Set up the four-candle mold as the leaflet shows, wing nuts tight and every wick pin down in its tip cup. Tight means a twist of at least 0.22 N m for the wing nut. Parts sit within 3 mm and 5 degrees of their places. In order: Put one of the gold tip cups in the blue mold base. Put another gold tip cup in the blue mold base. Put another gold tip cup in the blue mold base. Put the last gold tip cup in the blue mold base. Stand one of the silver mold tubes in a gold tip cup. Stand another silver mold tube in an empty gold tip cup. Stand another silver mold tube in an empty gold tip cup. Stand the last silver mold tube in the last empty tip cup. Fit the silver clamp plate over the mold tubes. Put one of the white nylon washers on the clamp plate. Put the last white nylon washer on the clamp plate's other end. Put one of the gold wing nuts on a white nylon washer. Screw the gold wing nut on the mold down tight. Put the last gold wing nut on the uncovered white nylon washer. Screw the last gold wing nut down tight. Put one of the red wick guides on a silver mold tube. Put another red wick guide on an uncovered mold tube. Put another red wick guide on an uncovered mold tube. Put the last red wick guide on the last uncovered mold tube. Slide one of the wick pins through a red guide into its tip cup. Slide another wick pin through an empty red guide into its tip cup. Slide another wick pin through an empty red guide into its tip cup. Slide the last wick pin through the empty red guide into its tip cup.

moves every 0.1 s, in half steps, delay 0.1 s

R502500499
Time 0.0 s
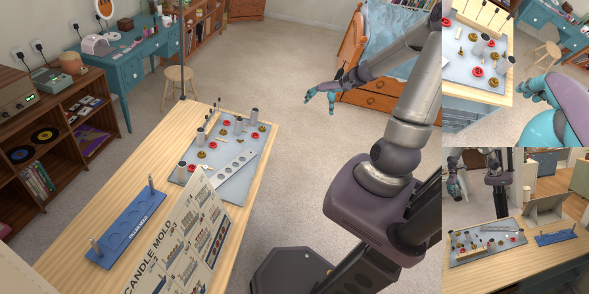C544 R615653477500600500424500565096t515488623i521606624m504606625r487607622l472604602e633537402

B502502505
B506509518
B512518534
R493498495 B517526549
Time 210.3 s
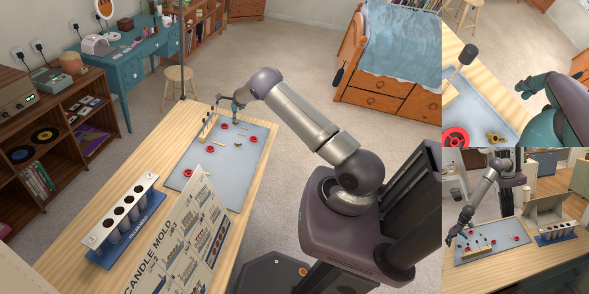C544 R533702523501599512506488599096t515488623i524607624m506604625r490540566l479539559e542599421

hold
R508504499494490501500t500516501i500488501m500487500
R514508500486478500500
R520510501482470501500t500514500i500487500m500488500
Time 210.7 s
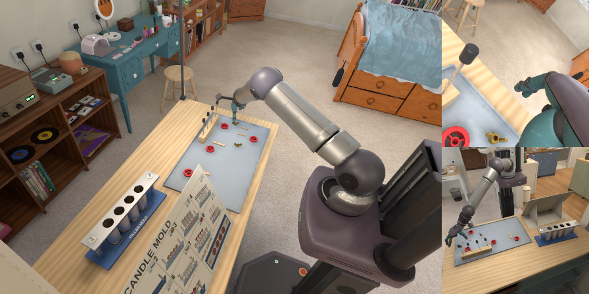C544 R533703523501599511505489599096t515491624i524603625m506604625r490540566l479539559e543598421

R521506503482468501500t500511500i500489500m500488500
R514502502486476500500t500514500i500487500m500488500
Rt500515500i500487500m500488500
Rt500512500i500488500m500488500
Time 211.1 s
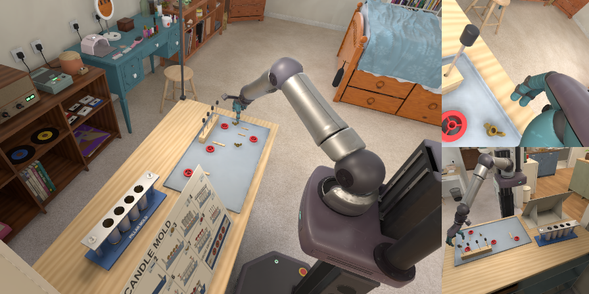C544 R536705523501600501489499599060t515510624i524586625m506586625r490540566l479539559e559594431

Rt500509500i500488500m500488500
Rt500503500i500493500
Rt500502500i500498500m500499500r500500499
Rt500503500i500497500m500496500r499500500
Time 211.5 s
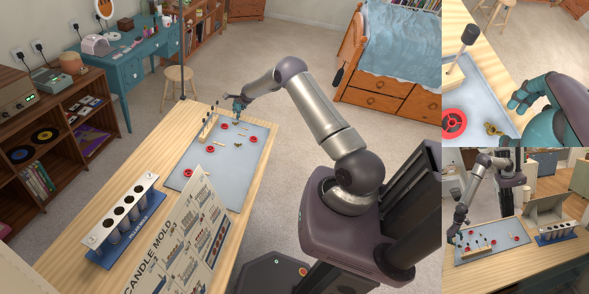C544 R536705523501600500487500599033t515523624i524571625m506572625r490540566l479539559e561594432

Rt500502500i500498500m500498500r500500499
Rt501507498i499495499m500495499r500500498l500501498
R502502498t500501500i500499500m500499500r500500501l500500501
R502518498t500504500i500498500m500498500r500500501l500501500
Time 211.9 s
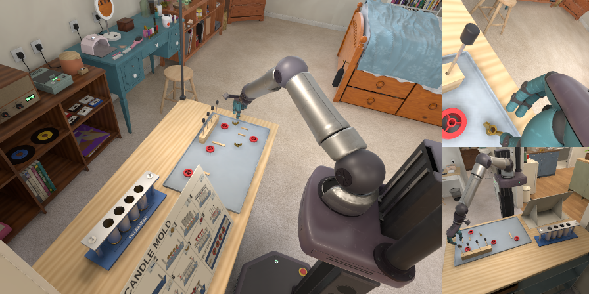C544 R536705523501600500487500599025t515527624i523567625m506568625r490540565l479539558e561594432

R500536498t500497501i500501501m500501501l500500501
R500552498t500499500m500500501
R500558498t500498500
R502556498
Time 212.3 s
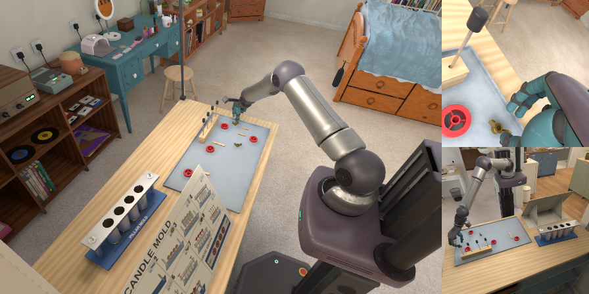C544 R536711523501600499487501599027t515526624i523568626m506568626r490540566l479539559e561598433

R502546498m500500499
hold
R502512498
hold
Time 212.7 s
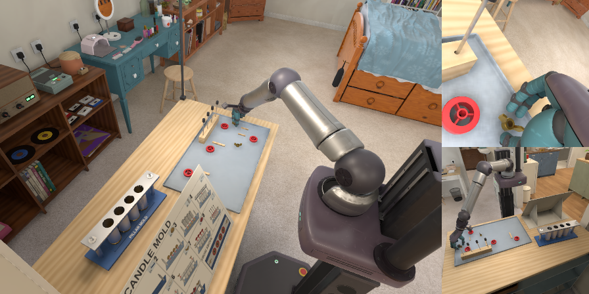C544 R536718523501600500487500599027t515526624i523568626m506568625r490540566l479539559e560605434

hold
hold
Rt500504500i500493499m500496500
hold
Rt500504500m500496500
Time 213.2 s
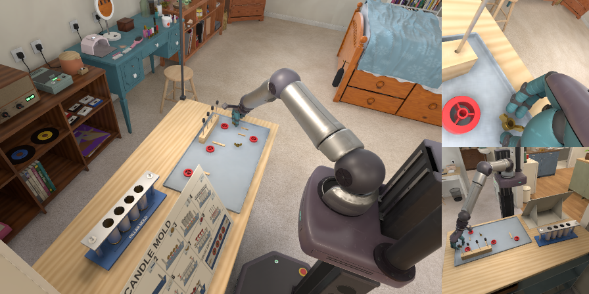C544 R536718523500600500487500599023t515528624i523565625m506566625r490540566l479539559e560605434

Rt500504500i500496500m500496500
Ri500497500m500496500
Rt500504500i500496500m500496500
Rt500504500i500496500m500496500
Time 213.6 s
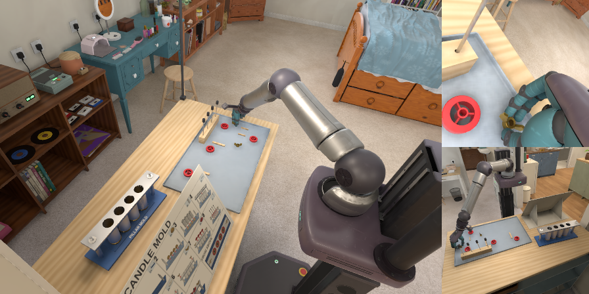C544 R536719523501600500487500599013t515532624i523559625m506561625r490540566l479539559e560605434

Rt500499500i500500501m500496500
Rt500499500i500501500m500496500
Rm500495501
Rm500495500
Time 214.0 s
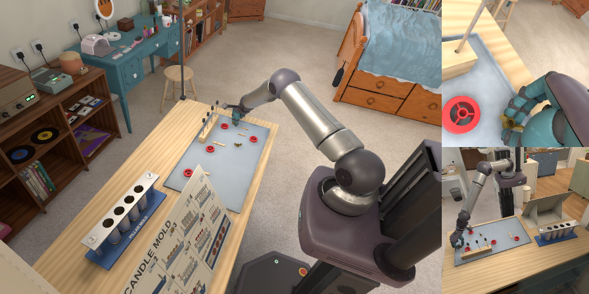C544 R536718523501600500487500599012t515531625i524559626m506557625r490540566l479539559e560605434

Rt500504499i500497499m500499499
R499498496t501509498i499494499m500499498r500500498l500500499
Rr500500497l501500497
hold
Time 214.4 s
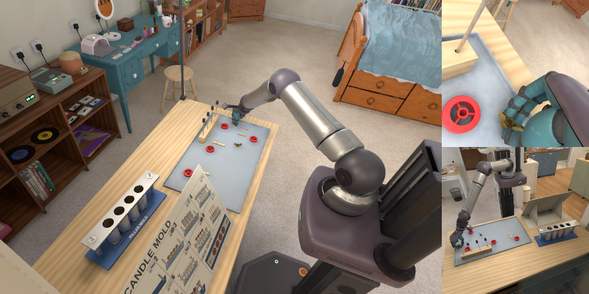C544 R536718523501600500487500599007t515534624i524558626m506554624r490540565l478539559e560605434

Rm500499499r500500497
Rt501508498i499494498m500498499r500500497l500500498
Rt501509497i499493497m499497499l500500498
R502498498r500500497l500501498
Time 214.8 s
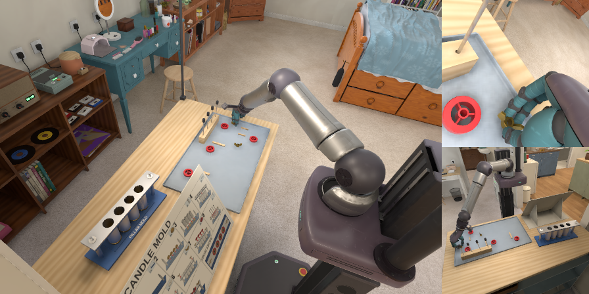C544 R536718523501600500487500599007t515534624i524558626m507554624r490540561l479539556e559605434

Rt502510497i499493498l501501498
Rt502511497m500497499r500501497l500501498
R498486490500496500500l500501498
R494468475500488500500i498492497r500501498
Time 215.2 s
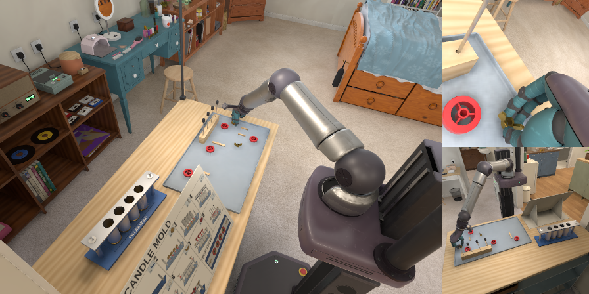C544 R536718523501600500487500599006t514535624i524558626m506554624r490541558l479541553e559605434

R486456452500476502500l500501498
R481456428500466502500t502511497i498491497m500496498r500501499
R474464409500458500500
R470468401500452500500t503513496r499501499
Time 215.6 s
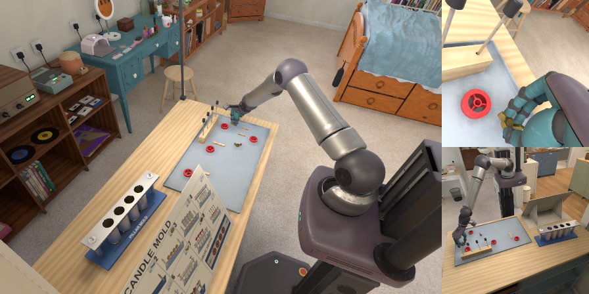C544 R534712515500600500473500596006t514534624i524558626m506553624r490542557l478542551e563596434

R468470398500450500500i498491496r499501499
R468470398500450502500
R468470398500450502500
R468470398500450500500
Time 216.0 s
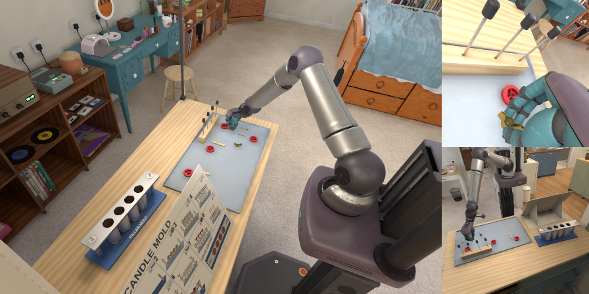C544 R528708499500600501448500585006t515534624i523558625m506553624r490542556l478542551e570585433

R468470398498450500500
R468470398498450500500
R470470397498452500500
R470470397498452500500
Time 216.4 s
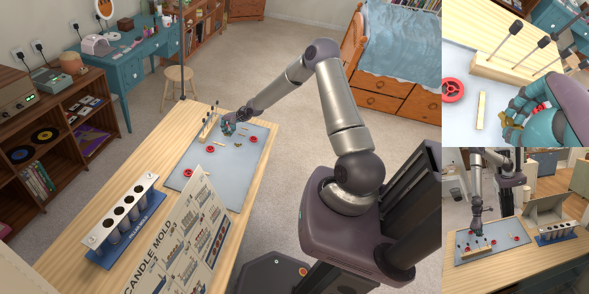C544 R522703480501600500423500564006t515534624i523558625m506553624r490543556l478542551e583578432

R466470400500452502500
R462470403500450502500
R459472405498450500500
R455472410498450500500
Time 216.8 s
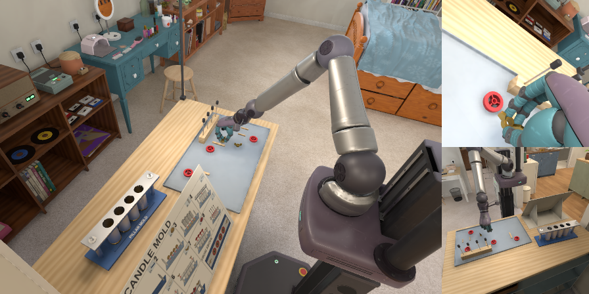C544 R517699466500600501410500544006t515534624i523558625m506553624r490543556l478542551e589576432

R452472412498452500500e558540523
R448470415500452502500e550546524
R445470418500452502500e539554526
R441470422500452500500e522558525
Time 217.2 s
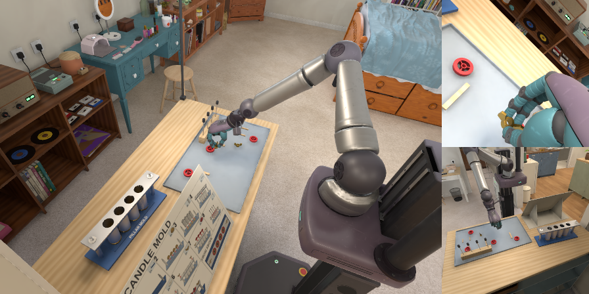C544 R508694451500600501401500517006t515534624i523558625m506553624r490543556l478542551e598581435

R438470425498450500500e508562525
R434470427498450500500e492562524
R428470428498450500500e475562522
R424470431500452500500
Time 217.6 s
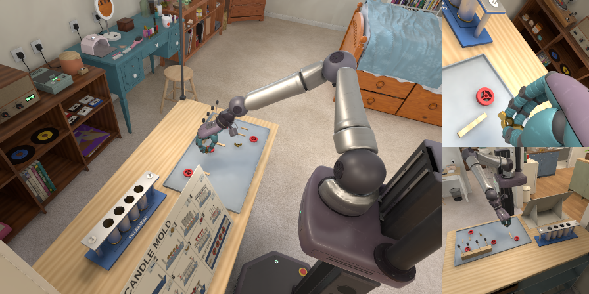C544 R496689438500600500401500485006t515534624i523558625m506553624r490543556l478542551e599592440

R421472434500452502500
R419472434500452502500
R417472434498452502500
R415470436498452500500
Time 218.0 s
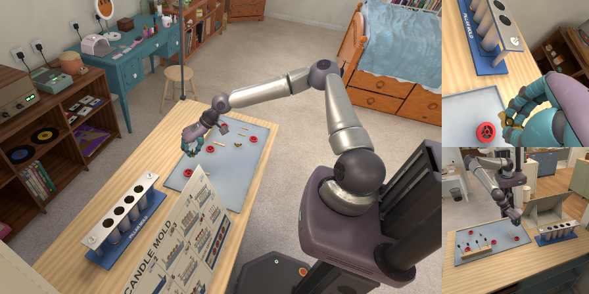C544 R484685428500600501408500461006t515534624i523558625m506553624r490543556l478542551e592599442

R415470436498450500500
R417470436500450500500e402546485
R417472436500450500500
R417474438500452500500
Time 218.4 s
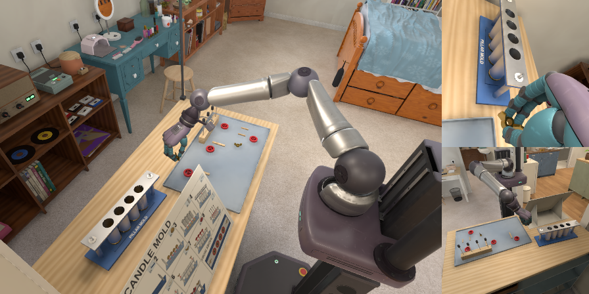C544 R468680417500600500425500434006t515534624i523558625m506553624r490543556l478542551e573608440

R417476438500452500500
R415480438500452502500
R424494441500456502500
R433512448500462500500
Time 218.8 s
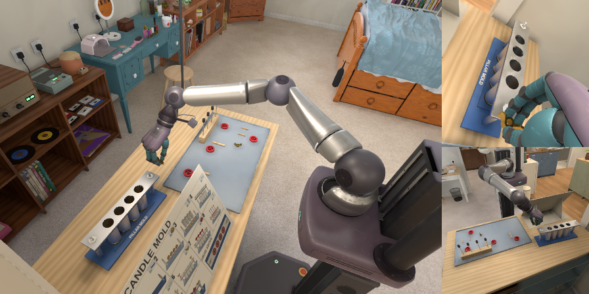C544 R456677408500600500443500418006t515534624i523558625m506553624r490543556l478542551e558612435

R454520463500472500500
hold
R493506491
hold
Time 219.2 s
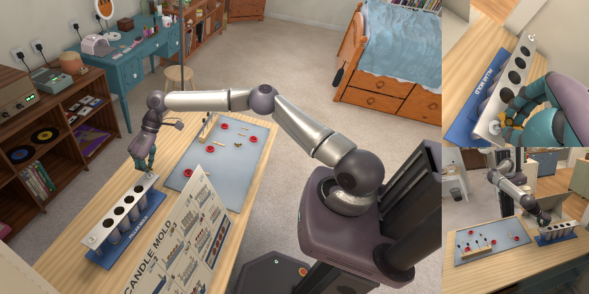C544 R448680403500600500456500410006t515534624i523558625m506553624r490543556l478542551e545616426

hold
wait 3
R502498502
hold
hold
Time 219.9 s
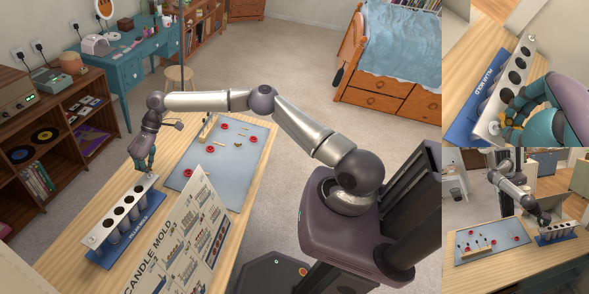C544 R448680403500600500456500410006t515534624i523558625m506553624r490543556l478542551e544617426

hold
R502508500
R502516498
R502522498
R502522498
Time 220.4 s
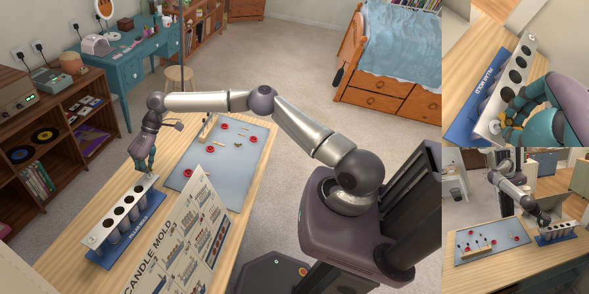C544 R448681403500600500456500410006t515534624i523558625m506553624r490543556l478542551e544618426

R502520500
R504518499
R502518500
R502516500500502500500
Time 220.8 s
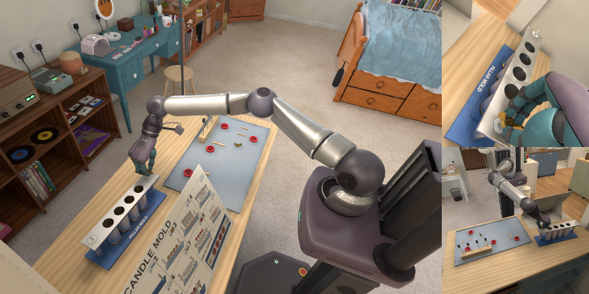C544 R448685403500600500456500410006t515534624i523558625m506553624r490543556l478542551e544619426

R502510500500516500500e512506510
R504504499500532500500e525496520
R504500501500544500500
R504500501500548500500
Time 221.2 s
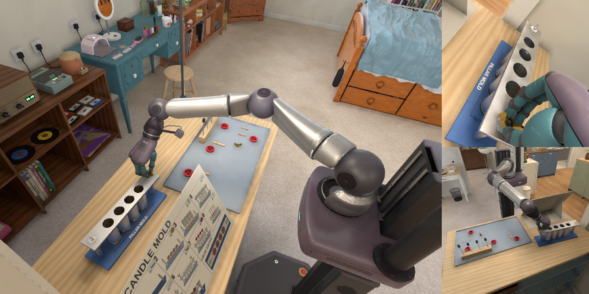C544 R448687402500600500450500414006t514534624i523558625m506553624r490543556l478542551e545620427

R504500501500550500500
R504500501500548502500
R504500499500534502500
hold
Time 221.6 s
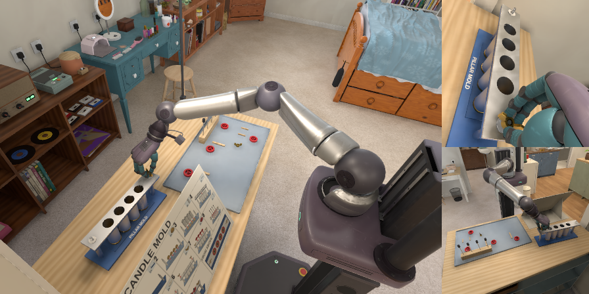C544 R448687403500600500428500431006t514535624i523558625m506553624r490543556l478542551e551614431

hold
hold
hold
R504500499t503510497i499493498m500497499
R506498499t501503499i500497499m500499499
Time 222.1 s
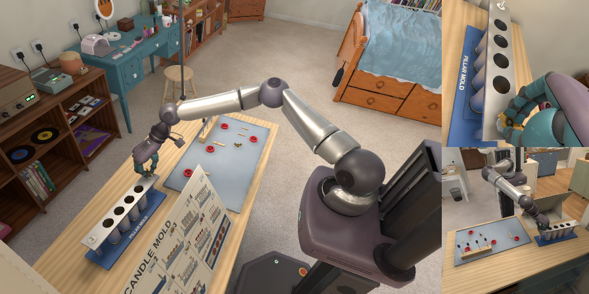C544 R448687403499600500423499437006t514535624i524558625m506554624r490543556l478542551e552612432

R506496497t500499500i500501500m500501500
R505496493t500497500i500503500m500503500
R505494491t500495500i500505500m500505500
R502494489t501484500i501515500m500518500r500500503l500499504
R500494488t501487500i500513500m500521500r500499504l500499503
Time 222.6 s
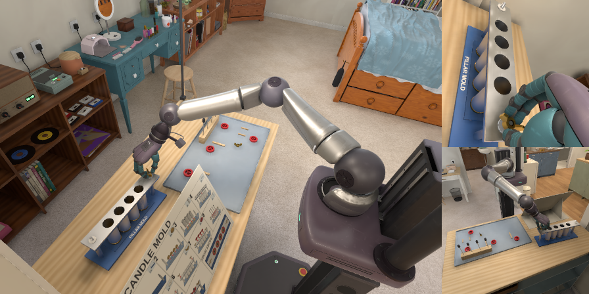C544 R448686402500600500423500437015t514530624i524562625m506559625r490543556l478542551e553612432

R498494488t501492500i500508500m500514500r500498507l501498506
R496494488m500503500r500499504l500500503
R496494488r500501504l500500503e491502495
R496494486r500500502l500500502e491504495
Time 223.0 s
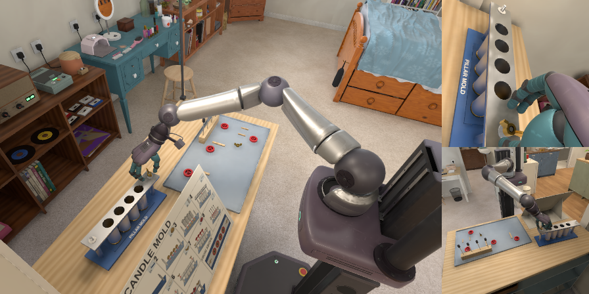C544 R448686400500600500423500437039t515520624i524573625m506575625r490541563l478540556e552611431

R496494485m500499501r500500502e489500494
R495496481500502500500e491498493
R492498477r500499501l501500501e486494490
R490498477500504500500r500499501e484500490
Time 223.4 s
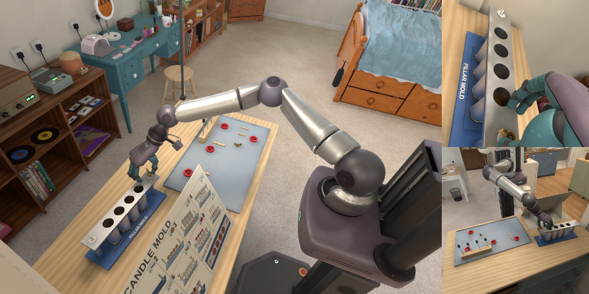C544 R447685398500600500422500437038t515520624i524573625m506573626r490541565l478540558e551611430

R486498478
R483498480500504500500t501503500r500500501l500499501
R479500485t502506500
R476500492500504500500t502509500
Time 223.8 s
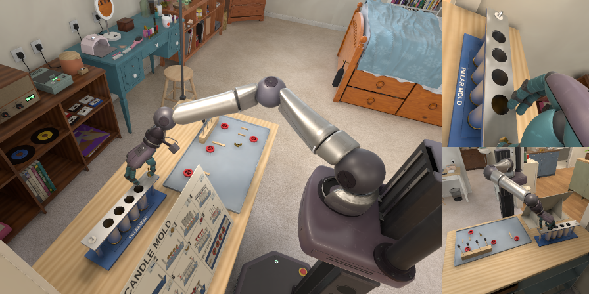C544 R444685395500600500421500439044t515514625i524573625m506573626r490540566l479539559e549610429

R475500498t500511499
R475500506500504500500t498511499
R478498514t497509499
R485498521500504502500
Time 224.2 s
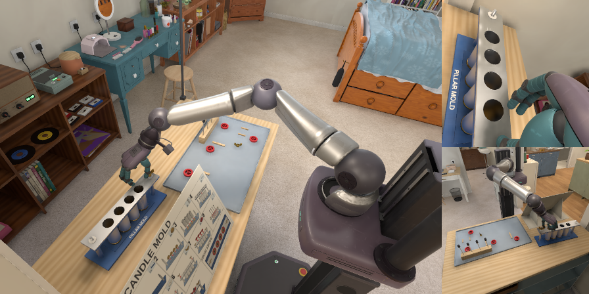C544 R440685395500600500420500440034t518524624i524573625m506573626r490540566l478539560e545611426

R492498524t496502499
R498498527500504502500
R502498526t496498500
R510500525500504500500t496496500
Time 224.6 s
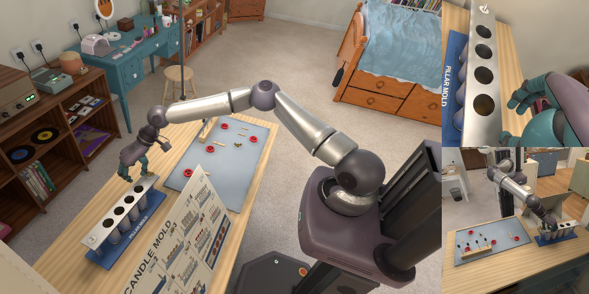C544 R438685398500600500419500442031t517527623i524573625m506573626r490540566l478539560e544612426

R516500522t496495501
R521500517500504500500t496494501
R524500512t496493501
R527500506t498492501
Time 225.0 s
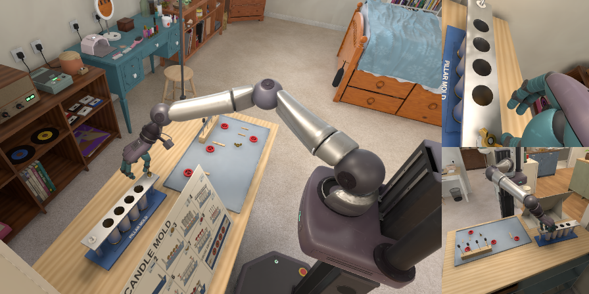C544 R440685401500600500417500444032t514525624i524573625m506573626r490540566l478539560e546612427

R530500497500502500500t499492501
R527500490500504500500t501492501
R524500484t502493500
R519500479500504500500t503494500
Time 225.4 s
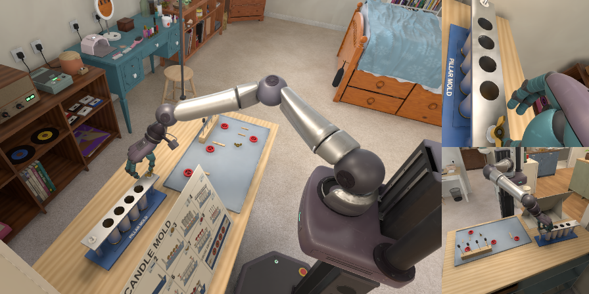C544 R444685402500600500416500445038t511520624i524573625m506573626r490540566l478539560e550609430

R512500476t504496500
R506500475500504500500t505498500
R498500474t506500500e491498493
R492498473500504498500t507502500e484498488
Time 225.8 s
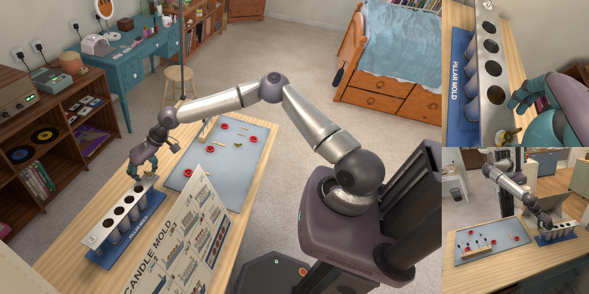C544 R446686399499600500415500447043t511515624i524573625m506573626r490540566l478539560e551607430

R486498474t507504501
R480498479500504500500t506506500
R477498485t505509500
R475498496500504502500t503510500
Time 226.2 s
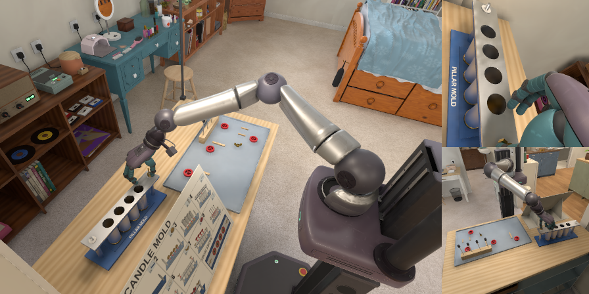C544 R444686395500600500414501448045t517513625i524573625m506573626r490540566l478539560e548606428

R474498502500504500500t501511499
R477498510500504500500t499511499
R480498515500504500500t497509499
R487498520t496506499
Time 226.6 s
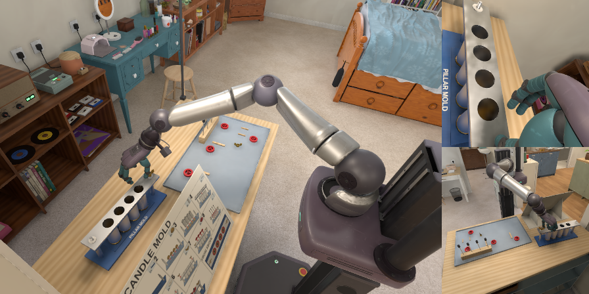C544 R439686396500600500413501450036t521522624i524573625m506573626r490540566l478539560e545607426

R494498523500504502500t495503499
R500498526t494500500
R508498525500504500500t494498500
R514500524t494496500
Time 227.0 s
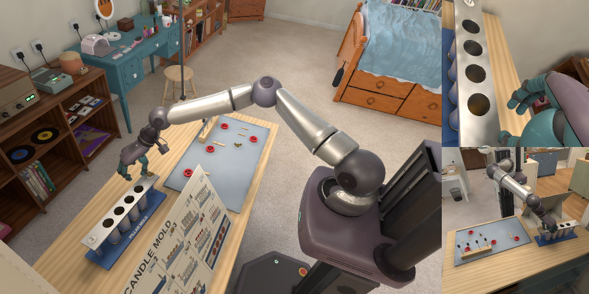C544 R438686399500600500412500452031t518527624i524573625m506573626r490540566l478539560e545608426

R519500519500502500500t495495500
R525500514500502500500t496494501
R526500508500504500500t497493501
R521500505t498492501
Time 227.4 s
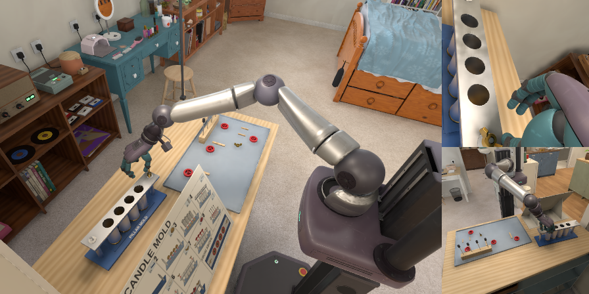C544 R440685403500600500411500453033t513525624i524573625m506573626r490540566l478539560e547608427

Rt499492501
Rt501492501
hold
Rt503495500
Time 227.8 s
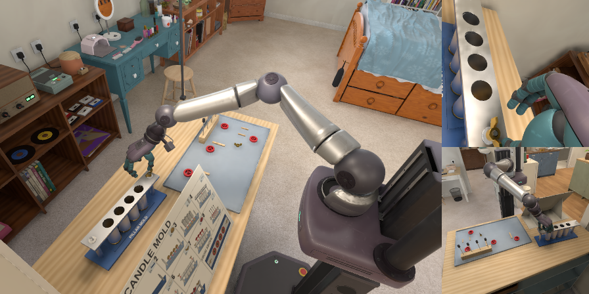C544 R442686403500600500411500455038t511520624i524573625m506573626r490540566l478539560e549606428

Rt503496500
Rt503496500
Rt503497500
R506498497t503498500
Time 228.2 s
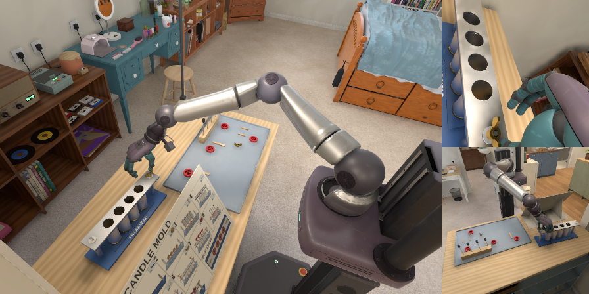C544 R442686403500600500411500454040t513518624i524573625m506573626r490540566l478539560e549606428

R513498494t503499500
R519498491500502502500t503499501
R520498487500504502500t504499501
R517498481t504499501e507492503
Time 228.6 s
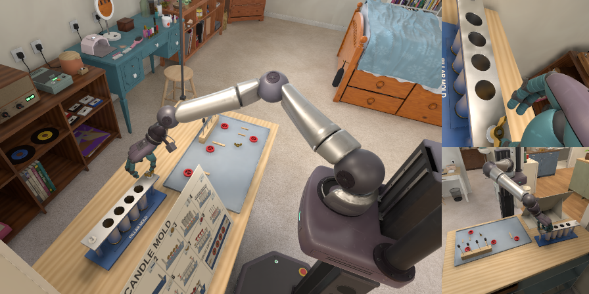C544 R444686402500600500411500455039t514519624i524573625m506573626r490540566l478539560e550605429

R510500476500504500500t503500500
R506500473
R498500472500504500500t504501500
R492498473500504500500t504502500
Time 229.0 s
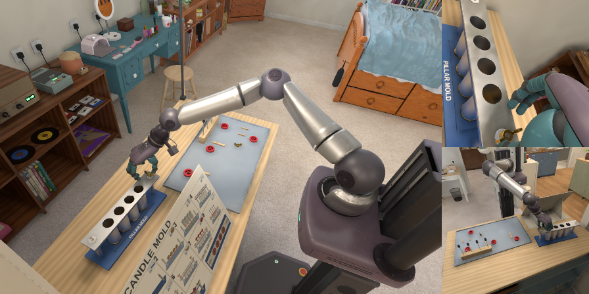C544 R445686399500600501410500457041t514517625i524573625m506573626r490540566l478539560e551603429

R486498476t504504500
R481498481500504500500
R476498490t503506499
R475498496500504500500t502508499
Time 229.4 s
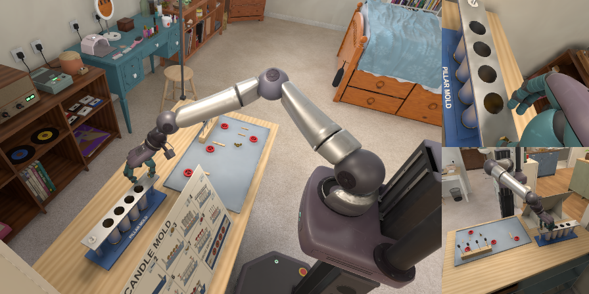C544 R443686396500600501409500458043t517515625i524573625m506573626r490540566l478539560e548602427

R474498502
R477498510500504500500t499508499
R480498515500504502500t498507499
R485498521500504502500t496506499
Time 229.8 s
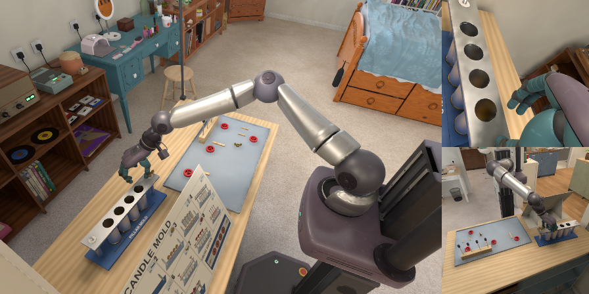C544 R439686396501600500408501460037t520521624i524573625m506573626r490540566l478539560e545603425

R492498526500504502500t495504499
R500498526t494502500
R506500527500504500500t494500500
R514500524t495498500
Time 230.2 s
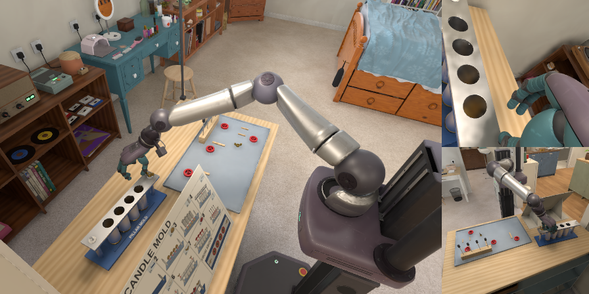C544 R438686400500600500407500462032t517526624i524573625m506573626r490540566l478539560e545604425

R520500521500504500500t496496501
R523500515t496494501
R526500508500502500500t497493501
R529500502500502500500t498493501
